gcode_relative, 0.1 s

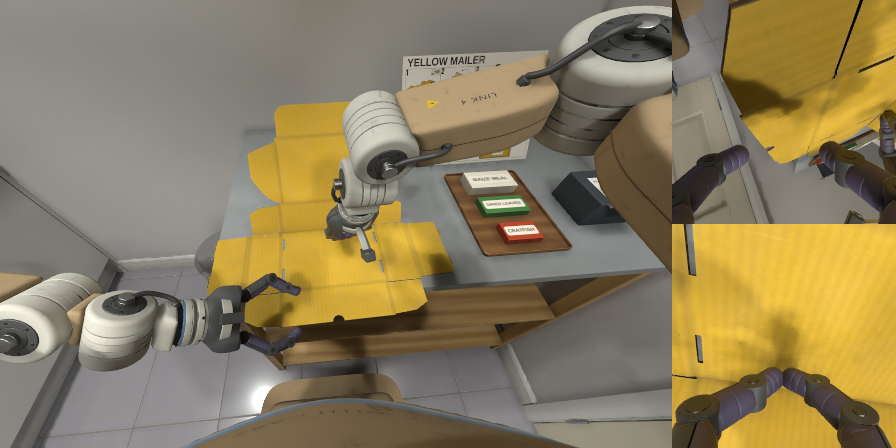R 427 -50 849, 32 7 -94, -20 98 0, 0, tips 0 -8 145, 0 5 146. L 267 56 853, 23 -77 -59, 93 0 37, 52, tips 0 35 146, 0 -34 147. Base. Head -5 52. Camera 103 -5 1304, 62 -5 -79, -8 -100 0

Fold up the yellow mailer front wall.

T1 G91 G1 X0.0 Y0.7 Z0.0 A-0.1 B0.2 C0.0 S0.0
T2 G91 G1 X0.0 Y0.0 Z0.0 A0.0 B0.0 C0.0 S52.2
